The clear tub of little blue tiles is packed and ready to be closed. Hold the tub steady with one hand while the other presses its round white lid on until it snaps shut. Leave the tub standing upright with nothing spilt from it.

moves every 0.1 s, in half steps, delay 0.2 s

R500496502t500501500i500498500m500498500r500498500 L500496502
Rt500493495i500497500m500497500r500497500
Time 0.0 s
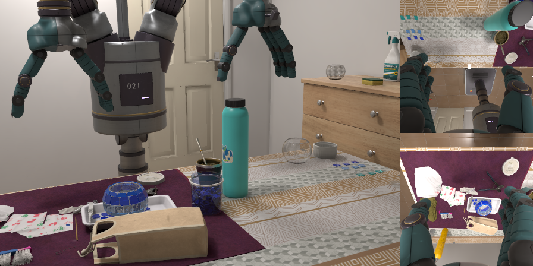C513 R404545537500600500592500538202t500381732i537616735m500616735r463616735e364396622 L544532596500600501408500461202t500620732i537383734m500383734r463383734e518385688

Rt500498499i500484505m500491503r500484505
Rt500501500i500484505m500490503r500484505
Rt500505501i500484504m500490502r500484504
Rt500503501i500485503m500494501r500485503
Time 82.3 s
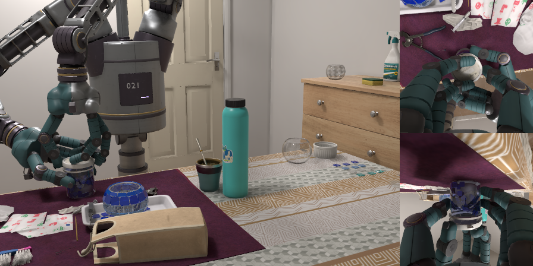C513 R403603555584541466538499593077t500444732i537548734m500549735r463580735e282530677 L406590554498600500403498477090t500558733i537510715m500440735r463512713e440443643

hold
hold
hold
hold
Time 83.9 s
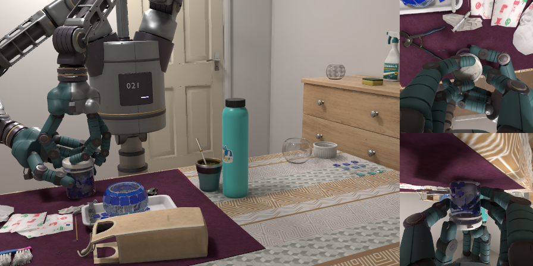C513 R403603555584541466538499593077t500444732i537548734m500549735r463580735e282530677 L406590554498600500403498477090t500558733i537510715m500440735r463512713e441443643

L496504504
L496498504e490514501
L497496506i500499502e494514499
L499496506i500500501r500499502
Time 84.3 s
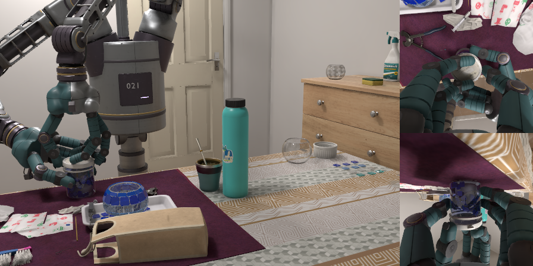C513 R403603555584541466538500593076t500444732i537549734m500549735r463580735e281529678 L405590555499600500403499477089t500557733i537509717m500440735r463510716e440442643

L498496504500494498500m500502500
L500496504500488498500
L500498504500484500500r500501500
L500498504500482500500
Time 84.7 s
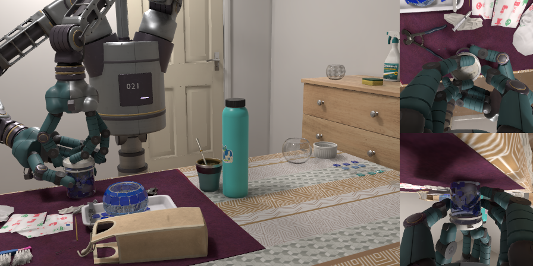C513 R403603555584542466538500593076t500444732i537549734m500549735r463580735e281530678 L405589555500600500404500473089t500556733i537509718m500439735r463510717e439442643

L500498504500480500500
L500498502500482500500
hold
L502498502498496500500
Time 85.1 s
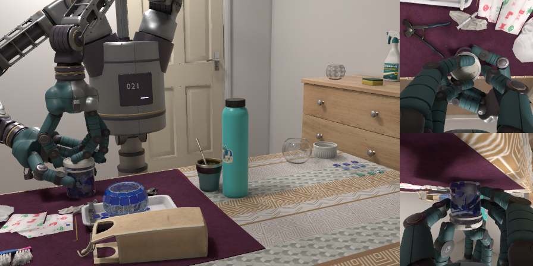C513 R404603555584541466538500593077t500444732i537549734m500549735r463580735e281530678 L405589555500600500408500460088t500556732i537509717m500439735r463511716e438442644

hold
L500494504500500500500
hold
hold
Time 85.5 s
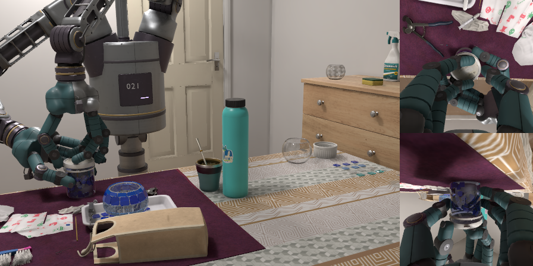C513 R404603555584542466538500593077t500444732i537549734m500549735r463580735e281529678 L405589555500600500409500458088t500556732i537509718m500439735r463511716e438441644

hold
hold
hold
hold
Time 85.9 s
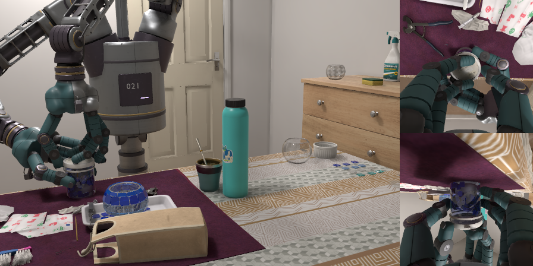C513 R404603555584541466538500593077t500444732i537549734m500549735r463580735e281530678 L405589555500600500409500458088t500556732i537509718m500439735r463511716e438442644

hold
hold
hold
hold
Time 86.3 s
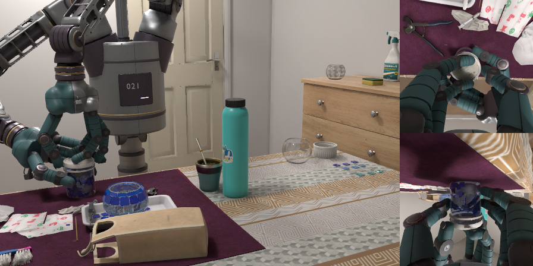C513 R404603555584541466538500593077t500444732i537549734m500549735r463580735e281530678 L405589555500600500409500458088t500556732i537509718m500439735r463511716e438442644

hold
hold
hold
hold
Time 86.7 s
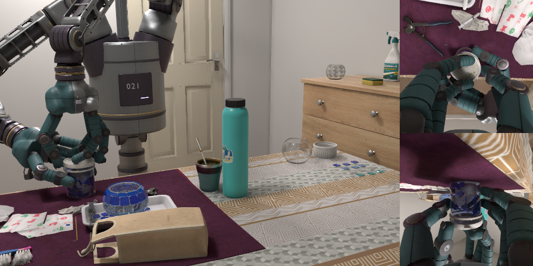C513 R404603555584541466538500593077t500444732i537549734m500549735r463580735e281530678 L405589555500600500409500458088t500556732i537509718m500439735r463511716e438442644

hold
hold
hold
hold
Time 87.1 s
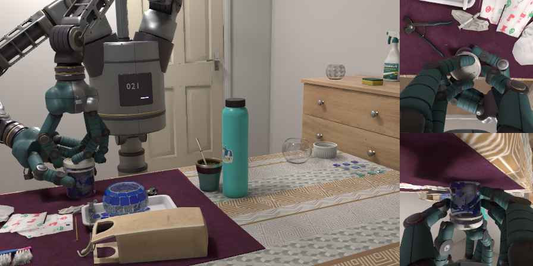C513 R404603555584541466538500593077t500444732i537549734m500549735r463580735e281530678 L405589555500600500409500458088t500556732i537509718m500439735r463511716e438442644

hold
L502496502500508500500
L502496502500516500500
L502496504500520500500
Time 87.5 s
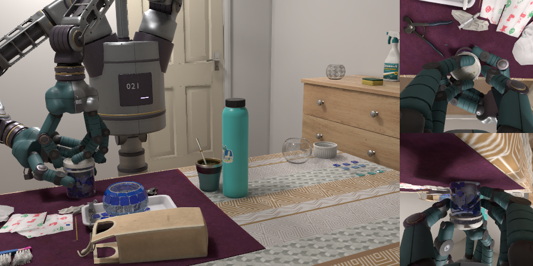C513 R404603555584541466538500593077t500444732i537549734m500549735r463580735e281530678 L405589555500600500408500460088t500556732i537509718m500439735r463511716e438442644

L500496504498522500500
L500496502498524500500
L502496502500524500500
L502498502500524500500
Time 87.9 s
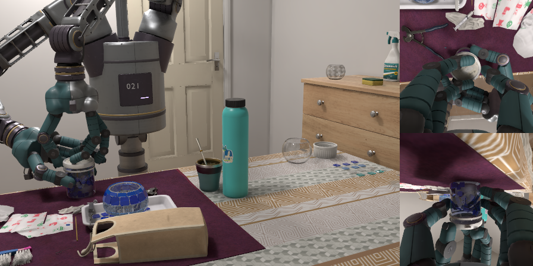C513 R404603555584541466538500593077t500444732i537549734m500549735r463580735e281530678 L405589555500600500403500475088t500556732i537509718m500439735r463511716e439442643

L500498504500522500500
L500496504500520500500t500498500
L502496504500516500500m500502500
hold
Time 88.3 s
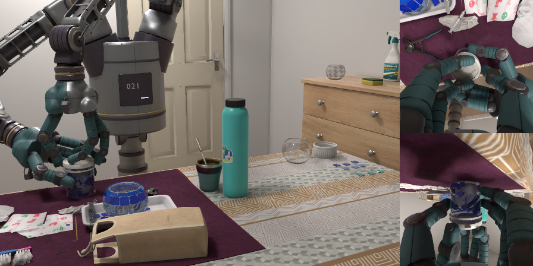C513 R404603555584541465538500592077t500444732i537549734m500549735r463580735e281530678 L405589555500600500400500491088t500556732i537509718m500439736r463511716e440442643

L500496502
hold
hold
L500498504498496500500
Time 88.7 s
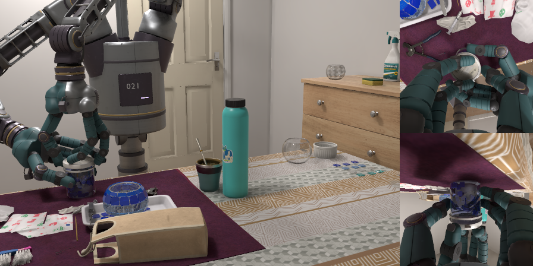C513 R404603555584541465538500592077t500444732i537549734m500549735r463580735e281530678 L405589555500600500400500495088t500556733i537509718m500439736r463511716e441443643

L502502504498490500500
L502504504500484500500
L502504502500482500500
L502502502500484500500
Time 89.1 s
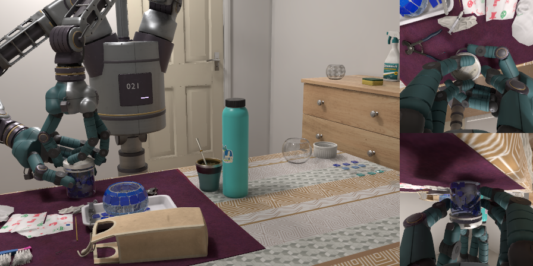C513 R404603555584541466538500593077t500444732i537549734m500549735r463580735e281530678 L405590555500600500401500488088t500556733i537509718m500439736r463511716e440443643

L502502502500486500500
L502506504500490500500
L502506504500494500500
hold
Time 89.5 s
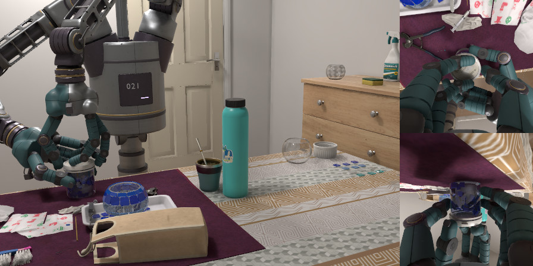C513 R404603555584542466538500593077t500444732i537549734m500549735r463580735e281530678 L405591555500600500403500478088t500556733i537510717m500439736r463511716e439444643

hold
L504504504
hold
hold
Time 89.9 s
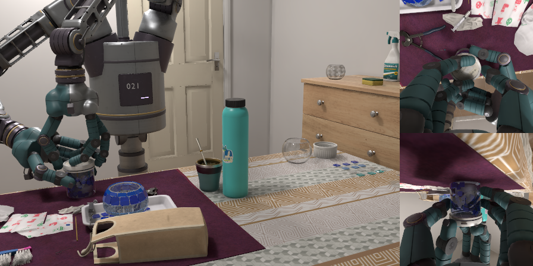C513 R404603555584541466538500593077t500444732i537549734m500549735r463580735e281530678 L405591555500600500403500477088t500556733i537510716m500439736r463511716e439444643

hold
hold
hold
hold
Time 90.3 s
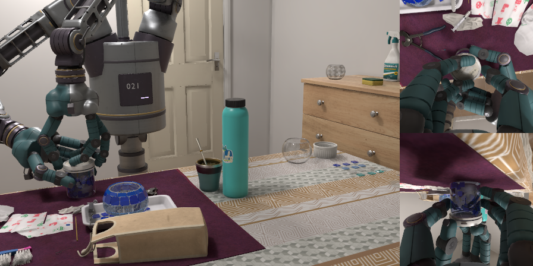C513 R404603555584541466538500593077t500444732i537549734m500549735r463580735e281530678 L405591555500600500403500477088t500556733i537510716m500439736r463511716e439443643

hold
hold
hold
hold
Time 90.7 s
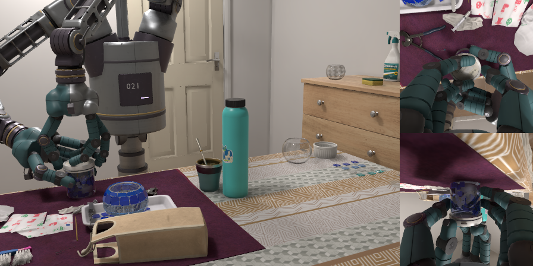C513 R404603555584541466538500593077t500444732i537549734m500549735r463580735e281530678 L405591555500600500403500477088t500556733i537510716m500439736r463511716e439443643

hold
hold
hold
hold
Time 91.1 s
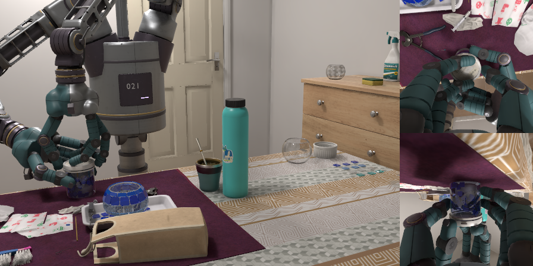C513 R404603555584541466538500593077t500444732i537549734m500549735r463580735e281530678 L405591555500600500403500477088t500556733i537510716m500439736r463511716e439443643

hold
L502508504
L502514504
L504518504
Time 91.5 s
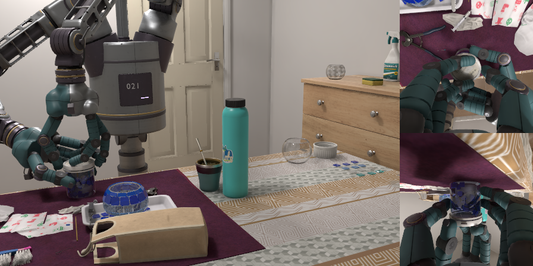C513 R404603555584541466538500593077t500444732i537549734m500549735r463580735e281530678 L405591555500600500403500477088t500556733i537510716m500439736r463512716e439444643

L504522504t500498500r500499501
L502524504
L502528504
hold
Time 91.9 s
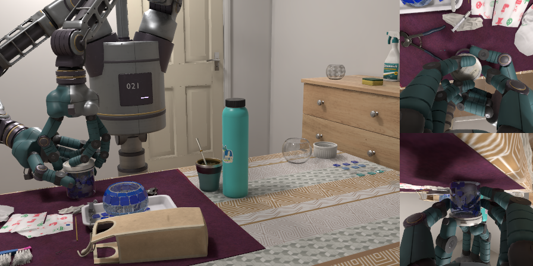C513 R403603555584541466538500593077t500444732i537548734m500549735r463580735e281530677 L405592554499600499403499477089t500557733i537511715m500440736r463513714e439445643

Li500498503
Lr500498502
hold
hold
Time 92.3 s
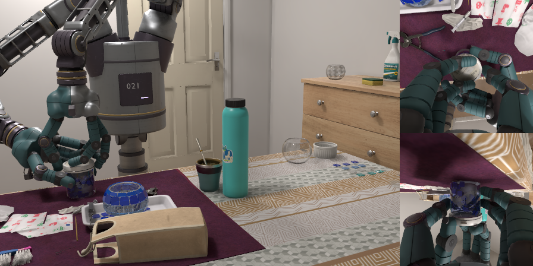C513 R403603555584541466538499593077t500444732i537548734m500549735r463580735e281530677 L405593554499600499403499477089t500557733i537513713m500441736r463514712e440445643

hold
hold
hold
hold
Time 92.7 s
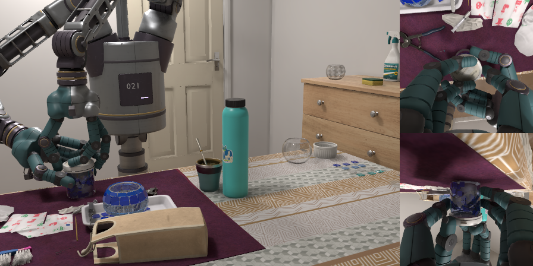C513 R403603555584541466538499593077t500444732i537548734m500549735r463580735e281530677 L405593554499600499403499477088t500557733i537514712m500441736r463515711e440445643

hold
hold
hold
hold
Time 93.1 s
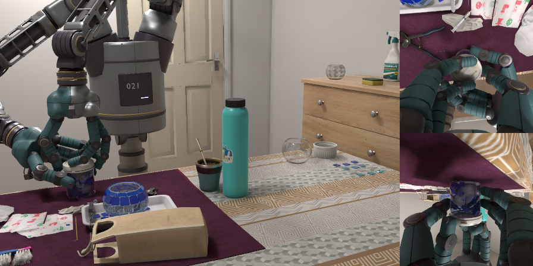C513 R403603555584541466538499593077t500444732i537548734m500549735r463580735e281530677 L405593554499600499403499477088t500557733i537514712m500441736r463515711e440445643

hold
hold
hold
hold
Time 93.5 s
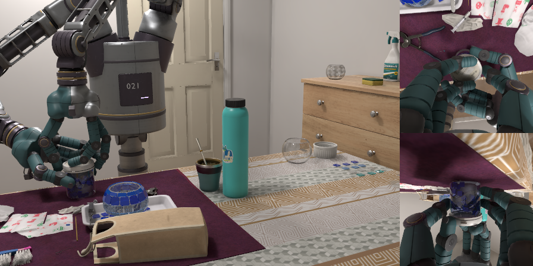C513 R403603555584541466538499593077t500444732i537548734m500549735r463580735e281530677 L405593554499600499403499477088t500557733i537514712m500441736r463515711e440445643

hold
hold
hold
hold
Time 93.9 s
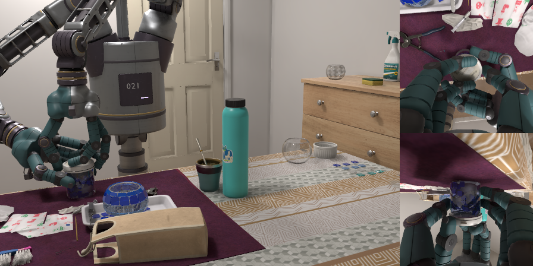C513 R403603555584541466538499593077t500444732i537548734m500549735r463580735e281530677 L405593554499600499403499477088t500557733i537514712m500441736r463515711e440445643

hold
hold
hold
hold
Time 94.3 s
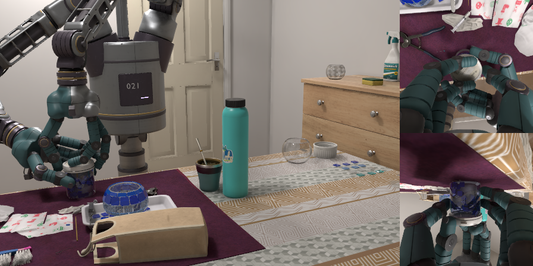C513 R403603555584541466538499593077t500444732i537548734m500549735r463580735e281530677 L405593554499600499403499477088t500557733i537514712m500441736r463515711e440445643

hold
hold
hold
L501526506
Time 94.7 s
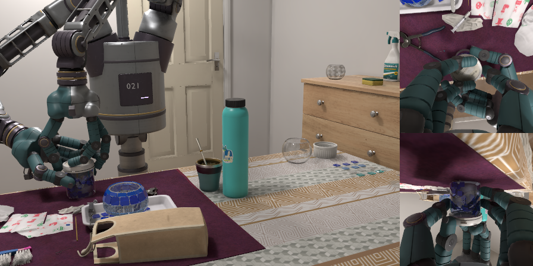C513 R403603555584541466538499593077t500444732i537548734m500549735r463580735e281530677 L405593554499600499403499477088t500557733i537514712m500441736r463515711e440445643

L501530506
hold
hold
hold
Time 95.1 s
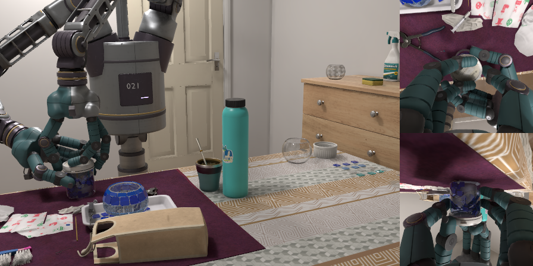C513 R403603555584541466538499593077t500444732i537548734m500549735r463580735e281530677 L405593554499600499403498477089t500558733i537514712m500441736r463515710e440445643

hold
hold
hold
hold
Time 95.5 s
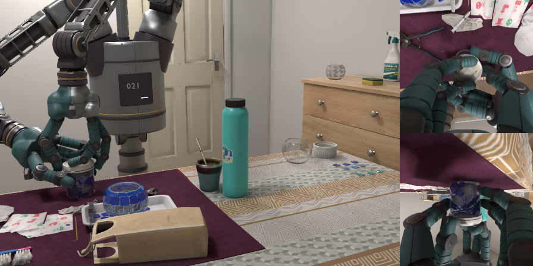C513 R403603555584541466538499593077t500444732i537548734m500549735r463580735e281530677 L405593554498600499403498477089t500558733i537514712m500441736r463515710e440445643

hold
hold
hold
hold
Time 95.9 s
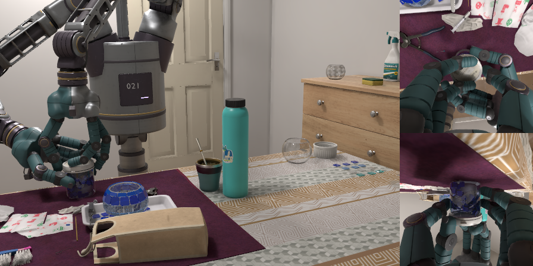C513 R403603555584541466538499593077t500444732i537548734m500549735r463580735e281530677 L405593554498600499403498477089t500558733i537514712m500441736r463515710e440445643

hold
hold
hold
hold
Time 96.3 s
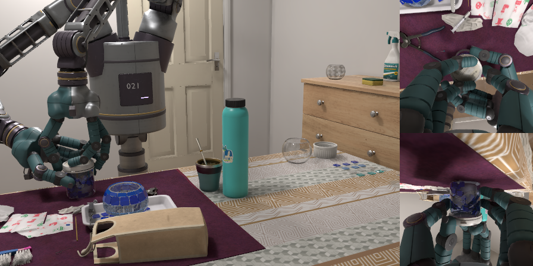C513 R403603555584541466538499593077t500444732i537548734m500549735r463580735e281530677 L405593554498600499403498477089t500558733i537514712m500441736r463515710e440445643

hold
hold
hold
hold
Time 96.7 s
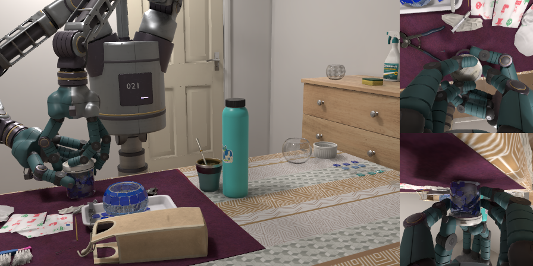C513 R403603555584541466538499593077t500444732i537548734m500549735r463580735e281530677 L405593554498600499403498477089t500558733i537514712m500441736r463515710e440445643

hold
hold
L501518506
L501510506
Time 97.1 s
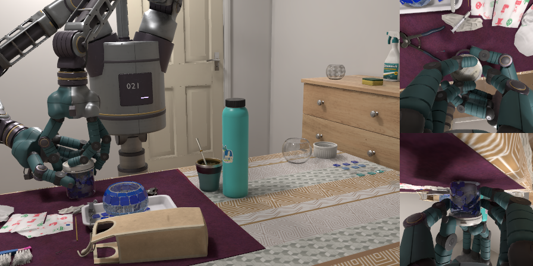C513 R403603555584541466538499593077t500444732i537548734m500549735r463580735e281530677 L405593554498600499403498477089t500558733i537514712m500441736r463515710e440445643

L501502506
L501494506
L501490506m500501500
L503486506m500502500
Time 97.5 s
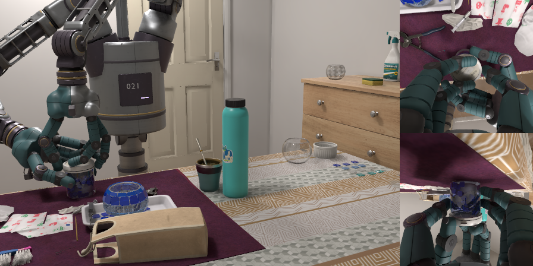C513 R404603555584541466538500593077t500444732i537548734m500549735r463580735e281530678 L405592554499600499403499477088t500557733i537513714m500440736r463514713e439444643

L502484504i500499501
L502484502
L502486502
hold
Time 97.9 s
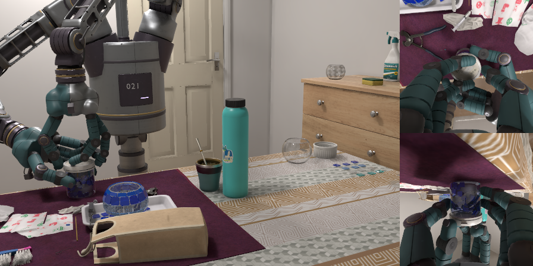C513 R404603555584542466538500593077t500444732i537548734m500549735r463580735e281529678 L405591555500600500403500477088t500557733i537511716m500440736r463513714e439443643

L502492504
hold
hold
hold
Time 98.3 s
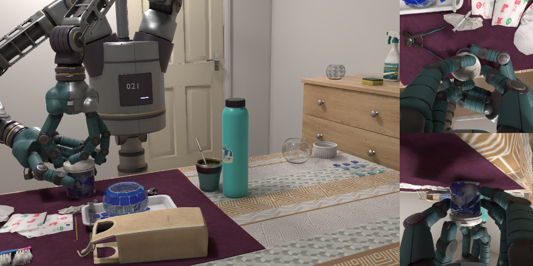C513 R404603555584542466538500593077t500444732i537548734m500549735r463580735e281529678 L405590555500600500403500477088t500557733i537511716m500440736r463513714e439442643

hold
hold
hold
hold
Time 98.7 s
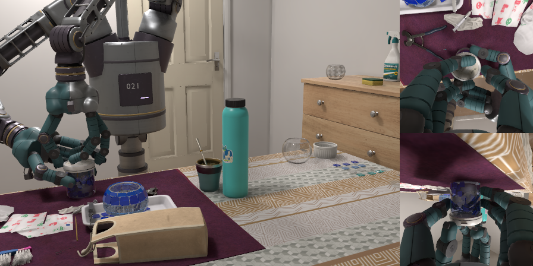C513 R404603555584542466538500593077t500444732i537548734m500549735r463580735e281529678 L405590555500600500403500477088t500557733i537511716m500440736r463513714e439442643

hold
hold
hold
hold
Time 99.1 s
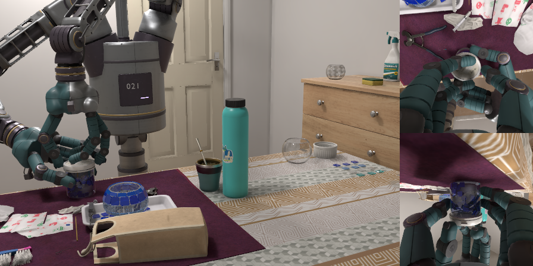C513 R404603555584542466538500593077t500444732i537548734m500549735r463580735e281529678 L405590555500600500403500477088t500557733i537511716m500440736r463513714e439442643

hold
hold
hold
hold
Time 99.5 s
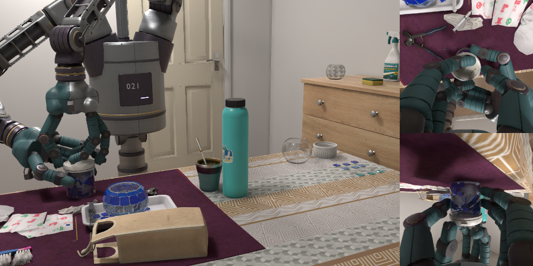C513 R404603555584542466538500593077t500444732i537548734m500549735r463580735e281529678 L405590555500600500403500477088t500557733i537511716m500440736r463513714e439442643

hold
hold
hold
hold
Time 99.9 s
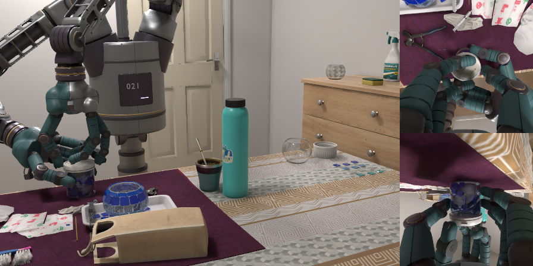C513 R404603555584542466538500593077t500444732i537548734m500549735r463580735e281529678 L405590555500600500403500477088t500557733i537511716m500440736r463513714e439442643

hold
hold
hold
hold
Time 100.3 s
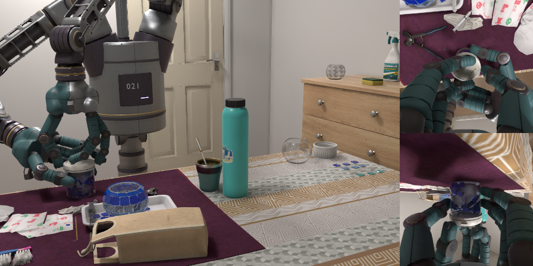C513 R404603555584542466538500593077t500444732i537548734m500549735r463580735e281529678 L405590555500600500403500477088t500557733i537511716m500440736r463513714e439442643

hold
hold
hold
hold
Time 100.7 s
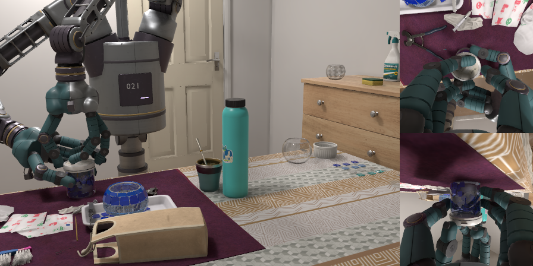C513 R404603555584542466538500593077t500444732i537548734m500549735r463580735e281530678 L405590555500600500403500477088t500557733i537511716m500440736r463513714e439442643

hold
hold
hold
hold
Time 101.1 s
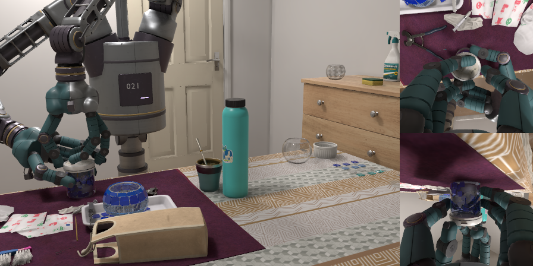C513 R404603555584542466538500593077t500444732i537548734m500549735r463580735e281530678 L405590555500600500403500477088t500557733i537511716m500440736r463513714e439442643

hold
hold
hold
hold
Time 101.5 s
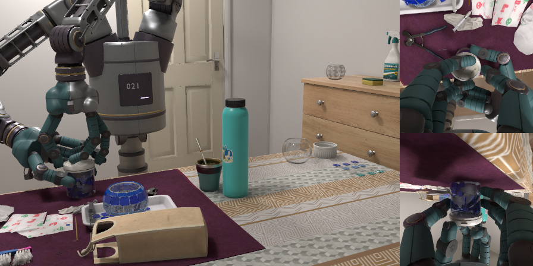C513 R404603555584542466538500593077t500444732i537548734m500549735r463580735e281530678 L405590555500600500403500477088t500557733i537511716m500440736r463513714e439442643

hold
hold
hold
hold
